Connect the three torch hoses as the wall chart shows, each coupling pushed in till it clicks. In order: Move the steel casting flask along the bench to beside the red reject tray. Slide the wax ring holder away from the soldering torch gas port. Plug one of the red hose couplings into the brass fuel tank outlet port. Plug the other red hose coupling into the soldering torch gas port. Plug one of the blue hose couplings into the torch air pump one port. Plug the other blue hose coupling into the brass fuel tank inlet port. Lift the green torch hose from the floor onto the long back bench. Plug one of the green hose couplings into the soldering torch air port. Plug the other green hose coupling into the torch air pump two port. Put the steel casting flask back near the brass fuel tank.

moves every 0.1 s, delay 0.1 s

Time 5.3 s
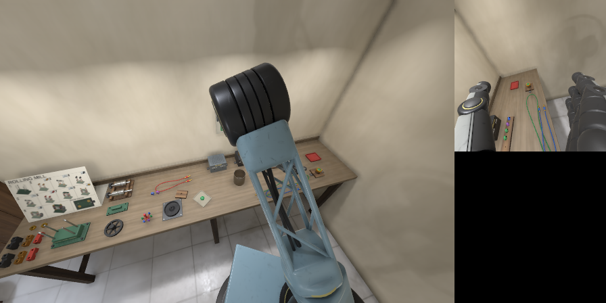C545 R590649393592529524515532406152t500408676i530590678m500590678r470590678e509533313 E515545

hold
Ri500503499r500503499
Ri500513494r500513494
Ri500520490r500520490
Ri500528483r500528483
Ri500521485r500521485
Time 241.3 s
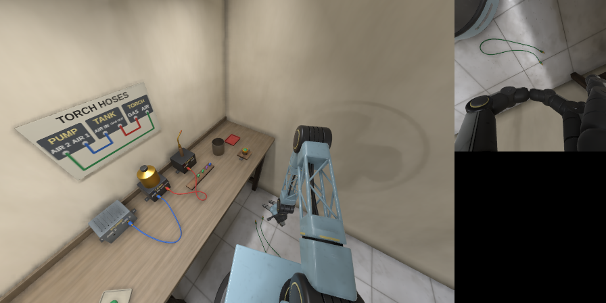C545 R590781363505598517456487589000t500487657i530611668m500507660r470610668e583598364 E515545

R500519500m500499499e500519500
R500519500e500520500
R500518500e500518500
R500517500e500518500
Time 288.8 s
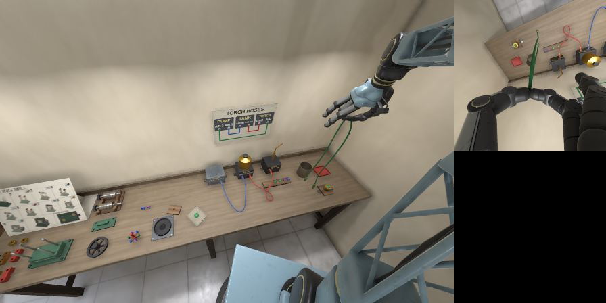C545 R636591392513596524402508520000t500488659i530595676m500508661r470594676e573507275 E515545

hold
hold
hold
hold
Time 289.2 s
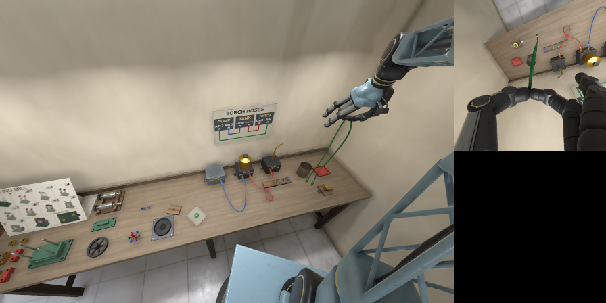C545 R636591392513596524402508520000t500488659i530595676m500508661r470594676e573507275 E515545

hold
hold
hold
hold
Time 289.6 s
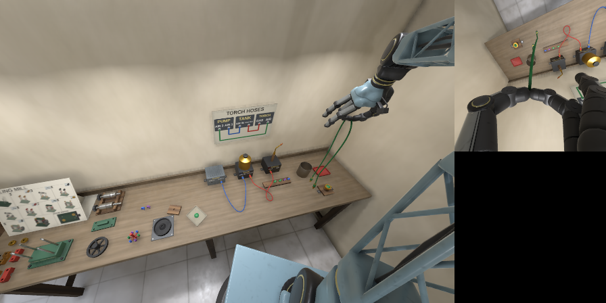C545 R636591392513596524402508520000t500488659i530595676m500508661r470594676e573507275 E515545

hold
hold
hold
hold
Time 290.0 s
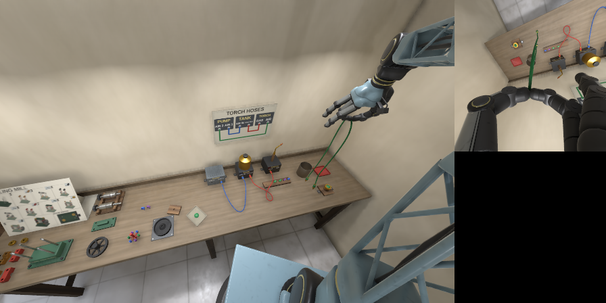C545 R636591392513596524402508520000t500488659i530595676m500508661r470594676e573507275 E515545

hold
hold
hold
hold
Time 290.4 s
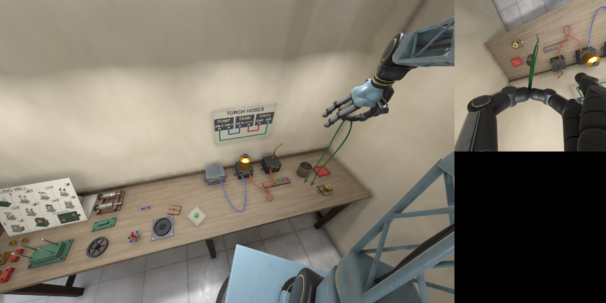C545 R636591392513596524402508520000t500488659i530595676m500508661r470594676e573507275 E515545

hold
hold
hold
hold
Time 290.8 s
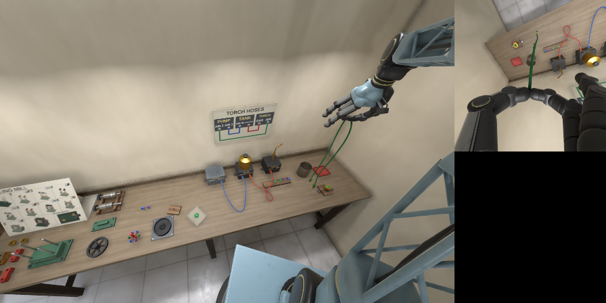C545 R636591392513596524402508520000t500488659i530595676m500508661r470594676e573507275 E515545

hold
hold
hold
hold
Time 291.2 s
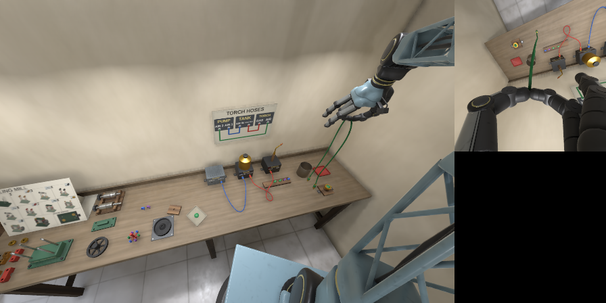C545 R636591392513596524402508520000t500488659i530595676m500508661r470594676e573507275 E515545

hold
hold
hold
hold
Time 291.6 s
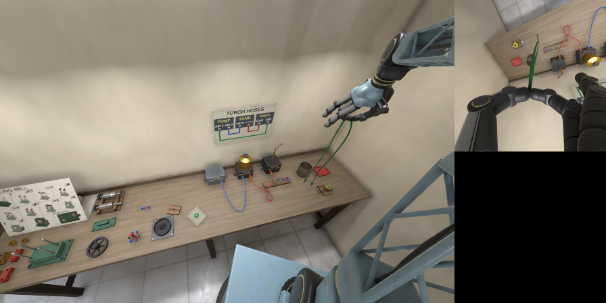C545 R636591392513596524402508520000t500488659i530595676m500508661r470594676e573507275 E515545

hold
hold
hold
hold
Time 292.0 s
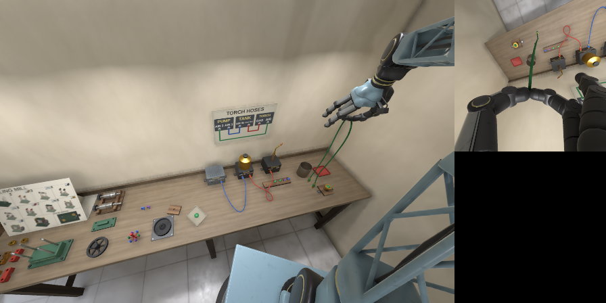C545 R636591392513596524402508520000t500488659i530595676m500508661r470594676e573507275 E515545

hold
hold
hold
hold
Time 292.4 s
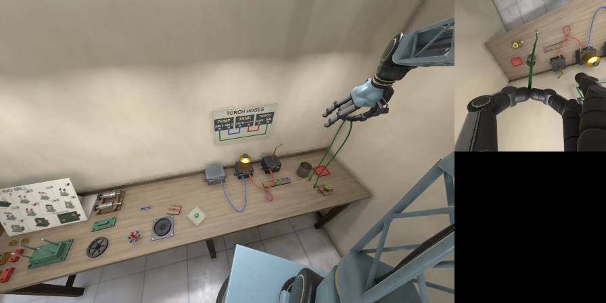C545 R636591392513596524402508520000t500488659i530595676m500508661r470594676e573507275 E515545

hold
hold
hold
hold
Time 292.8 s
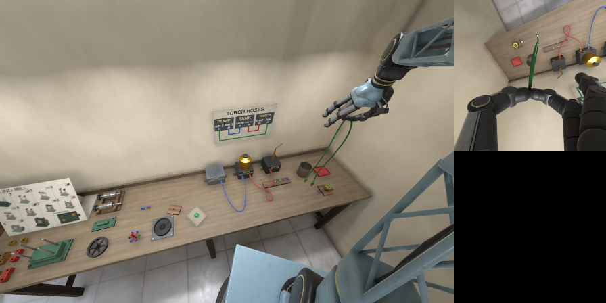C545 R636591392513596524402508520000t500488659i530595676m500508661r470594676e573507275 E515545

hold
hold
hold
hold
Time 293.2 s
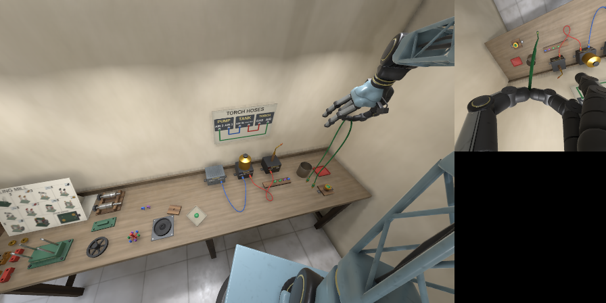C545 R636591392513596524402508520000t500488659i530595676m500508661r470594676e573507275 E515545

hold
hold
hold
hold
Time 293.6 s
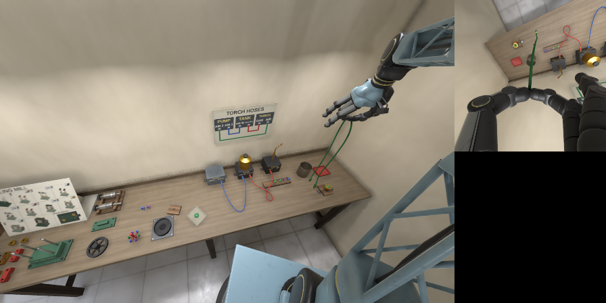C545 R636591392513596524402508520000t500488659i530595676m500508661r470594676e573507275 E515545

hold
hold
hold
hold
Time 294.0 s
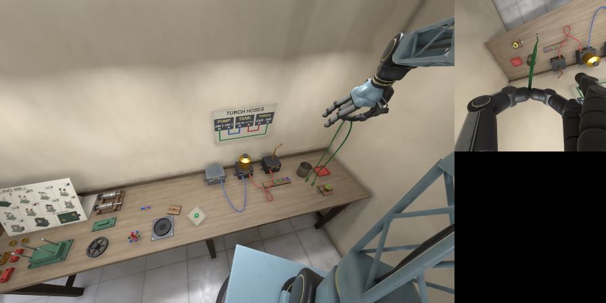C545 R636591392513596524402508520000t500488659i530595676m500508661r470594676e573507275 E515545

hold
hold
hold
hold
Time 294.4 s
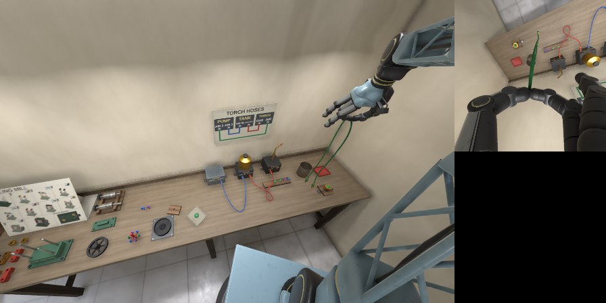C545 R636591392513596524402508520000t500488659i530595676m500508661r470594676e573507275 E515545

R499500500
R497500500
R493500501
R490501501499500500500
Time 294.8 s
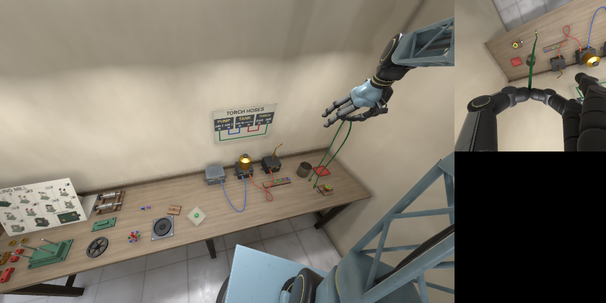C545 R636591392513596524402508520000t500488659i530595676m500508661r470594676e573507275 E515545

R486502501499500501500
R482503502
R478503503499500501500
R475502503498500501500
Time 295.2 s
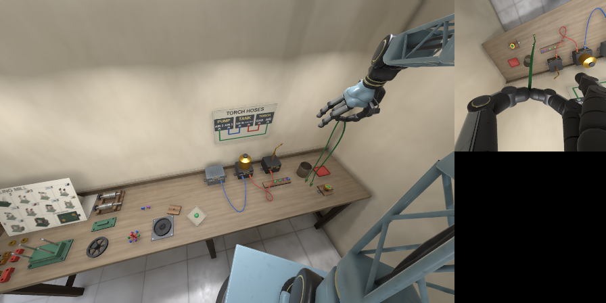C545 R629592393512596523402508520000t500488659i530595676m500508661r470594676e572507274 E515545

R472503503498499502500
R469504503
R465505503498500502500
R460505503498500502500
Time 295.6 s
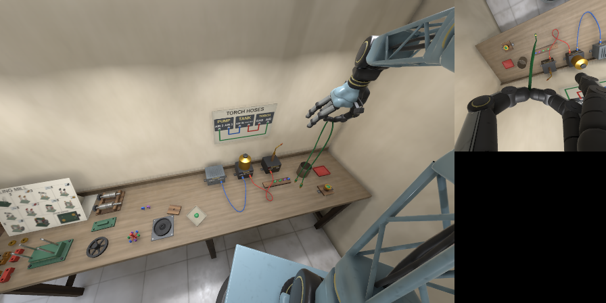C545 R616594394510597521402506519000t500488659i530595676m500508661r470594676e569506274 E515545

R456505504498500502500
R454505503498500502500
R451505502498499502500
R448506502498499503500
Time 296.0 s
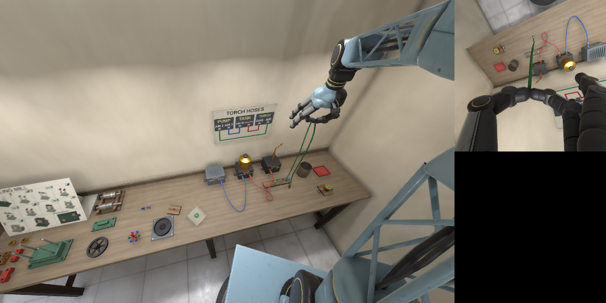C544 R597596396508598518402504519000t500488659i530595676m500508661r470594676e566506273 E515545

R447506502
R447506501499500503500
R447505500
R447505500500500503500
